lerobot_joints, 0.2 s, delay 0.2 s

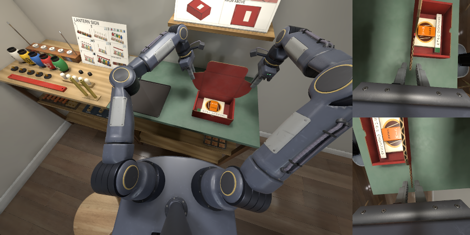R joints 9 32 -3 66 -14 80 -87, 543 -350 199, -1 7 -100, 98 -21 -3, 14. L joints -1 73 67 41 -54 91 -62, 607 -43 175, -11 -41 -91, -98 21 3, 21. Torso joints 494. Base. Head 5 60. Camera 41 5 671, 50 4 -87, 9 -100 0
{"right_j1.pos": 8.5, "right_j2.pos": 32.3, "right_j3.pos": -2.7, "right_j4.pos": 65.6, "right_j5.pos": -14.5, "right_j6.pos": 80.1, "right_j7.pos": -86.5, "right_grip.pos": 13, "left_j1.pos": -0.6, "left_j2.pos": 72.8, "left_j3.pos": 66.9, "left_j4.pos": 41.3, "left_j5.pos": -54.2, "left_j6.pos": 91.0, "left_j7.pos": -62.4, "left_grip.pos": 19, "t1.pos": 494.1, "forward.pos": 0.0, "left.pos": 0.0, "turn_left.pos": 0.0, "pan.pos": 4.9, "tilt.pos": 59.9}

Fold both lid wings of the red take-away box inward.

{"right_j1.pos": 8.8, "right_j2.pos": 32.6, "right_j3.pos": -2.7, "right_j4.pos": 66.4, "right_j5.pos": -14.5, "right_j6.pos": 79.0, "right_j7.pos": -86.5, "right_grip.pos": 0, "left_j1.pos": -0.4, "left_j2.pos": 73.3, "left_j3.pos": 66.6, "left_j4.pos": 41.8, "left_j5.pos": -54.2, "left_j6.pos": 90.2, "left_j7.pos": -62.3, "left_grip.pos": 0, "t1.pos": 494.0, "forward.pos": 0.1, "left.pos": 0.0, "turn_left.pos": 0.0, "pan.pos": 4.9, "tilt.pos": 59.9}
